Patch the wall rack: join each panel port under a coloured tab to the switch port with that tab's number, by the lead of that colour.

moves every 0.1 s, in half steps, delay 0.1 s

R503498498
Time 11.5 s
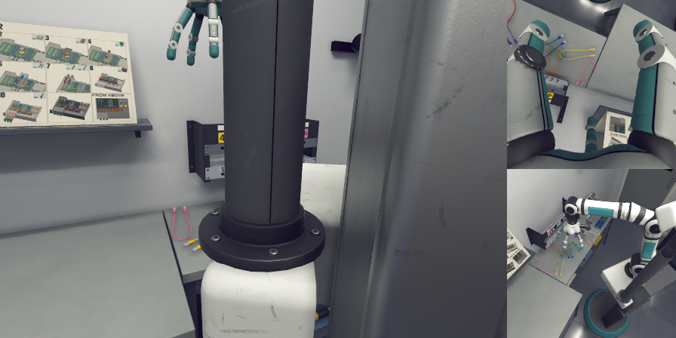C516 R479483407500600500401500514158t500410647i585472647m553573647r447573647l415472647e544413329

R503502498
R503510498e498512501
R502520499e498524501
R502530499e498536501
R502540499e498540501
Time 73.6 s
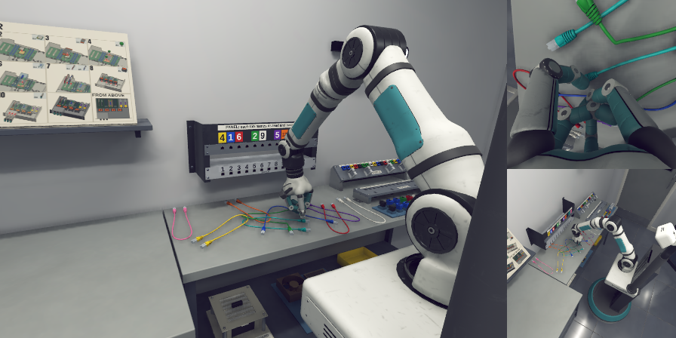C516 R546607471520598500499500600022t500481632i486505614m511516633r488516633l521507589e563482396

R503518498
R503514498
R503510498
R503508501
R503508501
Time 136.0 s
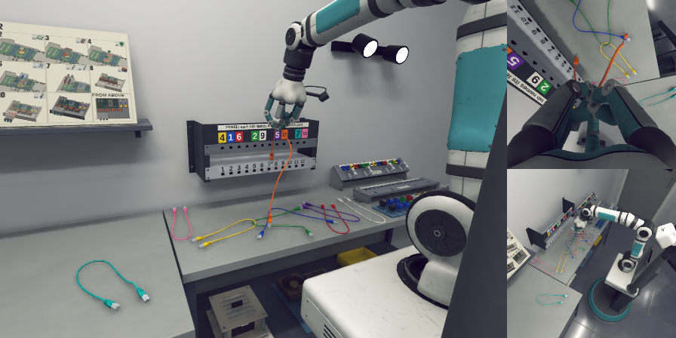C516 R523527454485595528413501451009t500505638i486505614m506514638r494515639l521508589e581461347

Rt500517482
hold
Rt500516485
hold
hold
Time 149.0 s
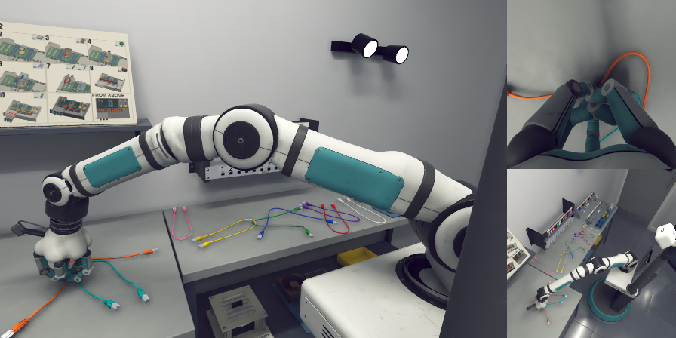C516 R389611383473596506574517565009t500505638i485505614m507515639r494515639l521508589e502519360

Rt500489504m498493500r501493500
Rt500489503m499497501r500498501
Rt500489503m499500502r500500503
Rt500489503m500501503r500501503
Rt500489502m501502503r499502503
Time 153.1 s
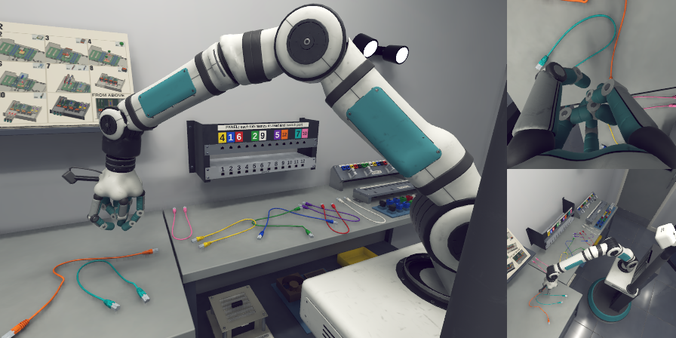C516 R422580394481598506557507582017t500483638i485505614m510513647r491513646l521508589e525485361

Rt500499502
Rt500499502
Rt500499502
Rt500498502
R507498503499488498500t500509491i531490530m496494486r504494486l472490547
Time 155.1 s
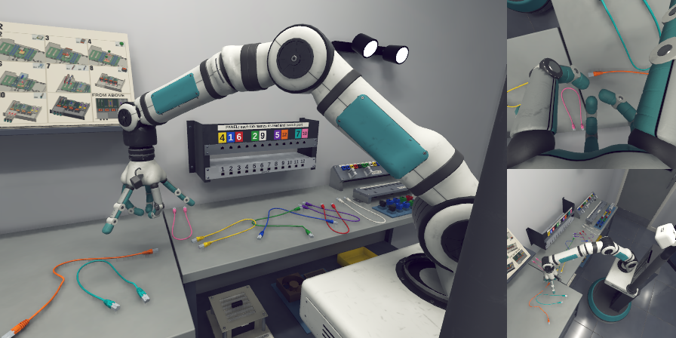C516 R435580407502600497420504560022t500481633i613464629m511515632r489516633l389464631e524489369

R522498514506438498500
R520498515506438498500
R521496517509438499500
R523496516507440500500
R525498515507440500500
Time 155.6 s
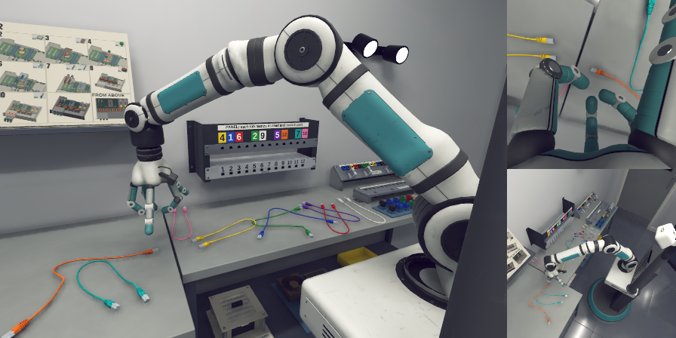C516 R440579412503600505400503507022t500481633i613464629m511515632r489516633l389464631e526486368

R522498514507438503500
R520496515507438503500
R521496517507438503500
R523498516508438504500
R523498516506438506500
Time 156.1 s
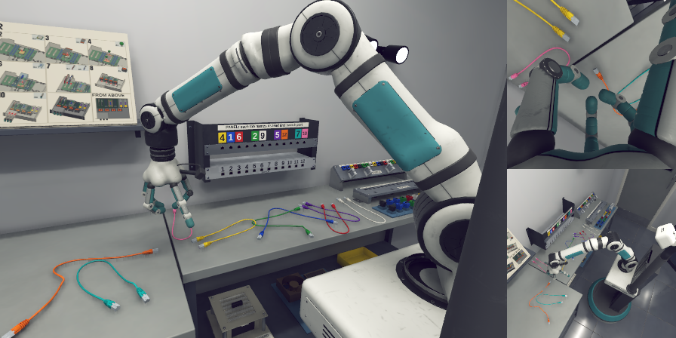C516 R444579416498599510410502457022t500481633i613464629m511515632r489516633l389464631e532481367

R523496516503438505500
R523498516503438505500
R521496517504440507500
R521498517504440507500
R521496517502438506500
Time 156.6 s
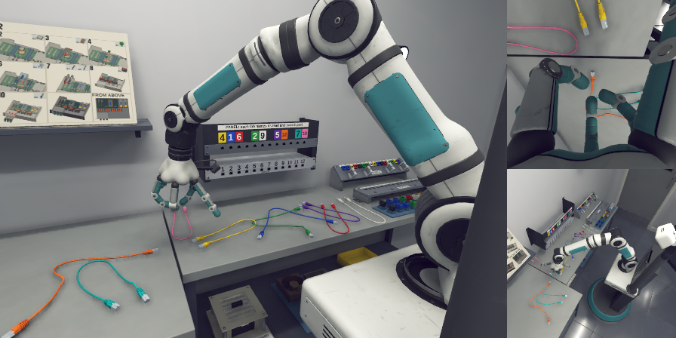C516 R450579421485598510452501412022t500481633i613464629m511515632r489516633l389464631e539476368

R524498518500436507500
R524498518500438507500
R521498517500438507500
R521498517500438507500
R522498519498438508500
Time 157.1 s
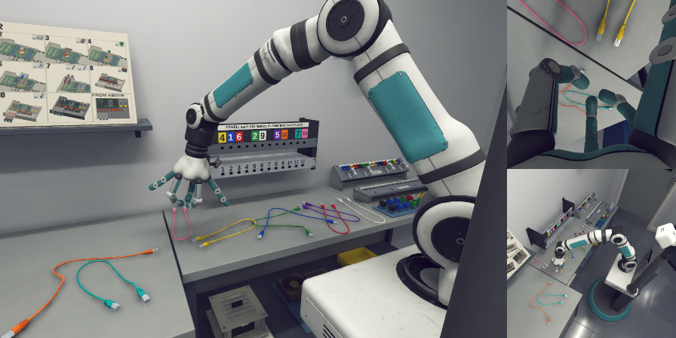C516 R455579425476597498508500400022t500481633i613464629m511515632r489516633l389464631e544475371

R519496514499448506500
R510496508499472503500
hold
hold
Ri502499497l494498494
Ri495501504l500500499
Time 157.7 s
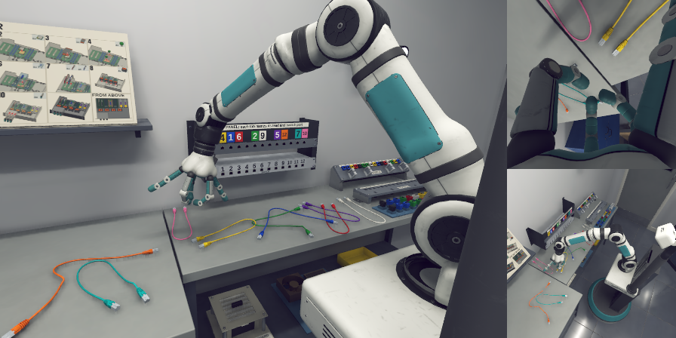C516 R457579428475596490537500407022t500481633i613464629m511515632r489516633l389464631e545476375

Ri488504510l512504510
Ri485505512l516505513
Rl518506512
Ri493502504l519506511
Ri496501502l519506510
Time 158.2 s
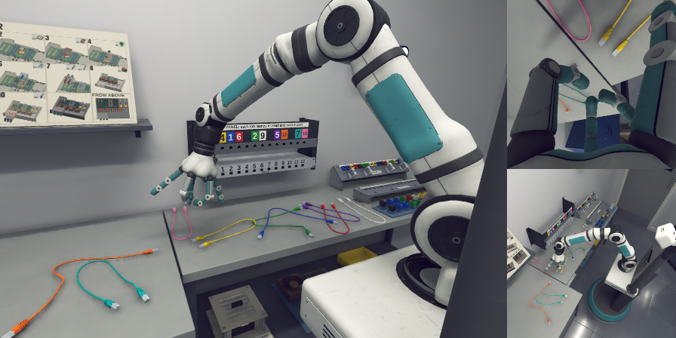C516 R457579428475596490537500407022t500481633i600468639m511515632r489516633l401468641e545476374

Ri497501501l520506508
Rl520506507
Rl521507505
Rl521507504
Rl521507502
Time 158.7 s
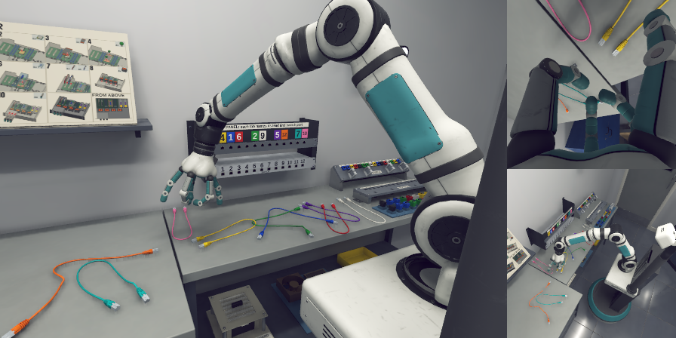C516 R457579428475596490537500407022t500481633i595469642m511515632r489516633l430477653e545476374

Ri493502504l521507501
Ri488504505l521507499
Ri480506508l521507498
Ri480507507l520507496
Ri480507505l520506495
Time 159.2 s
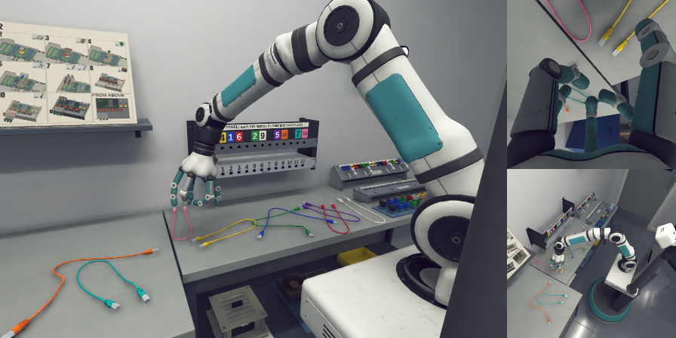C516 R457579428475596490537500407022t500481633i584473647m511515632r489516633l461487654e545476374

Ri480507504l519506493
Ri479507502l519506492
Ri479506501l518506491
Ri479506499l517506489
Ri480506498l516505488
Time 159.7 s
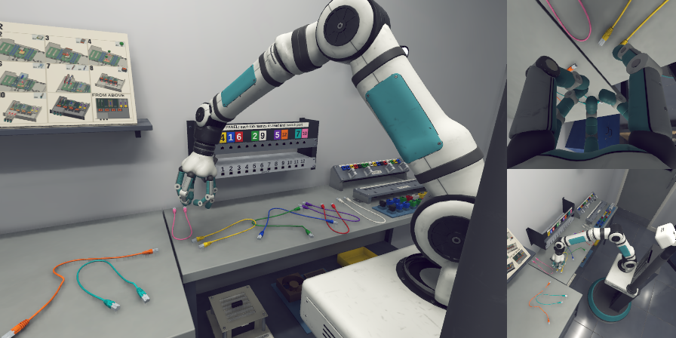C516 R457579428475596490537500407022t500481633i553483653m511515632r489516633l490497645e545476374

Ri480507496l516505487
Ri481507495l514505486
Ri481506493l513504485
R503502498i482506492l511504486
R503518498i482506491l508503488
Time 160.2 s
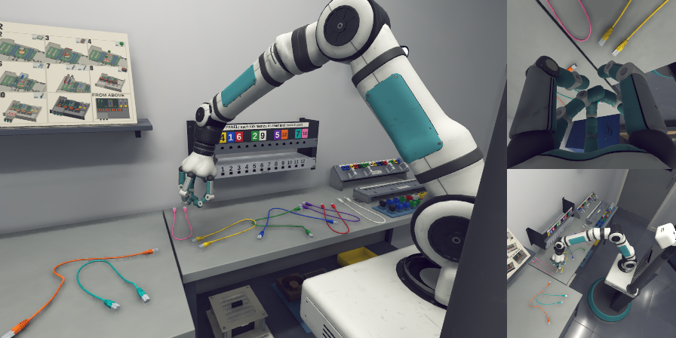C516 R457579428475596490537500407022t500481633i524492647m511516633r489516633l513504626e545476374

R502536499i483505490l505502490
R503544501i484505489l502501492
R503540501i485505488l501501493
R503524498i486505487l501500493
R503506498i487504486l500500493
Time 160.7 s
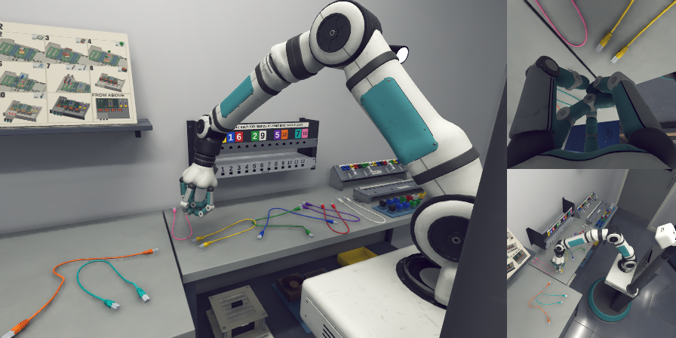C516 R457588428475596490537500407022t500481633i499500633m511516633r489516633l521507610e542478377

Ri488504485l500500493
Ri489504485l500500494
Ri490504486l499499494
Ri492503487l498499495
Ri494502488
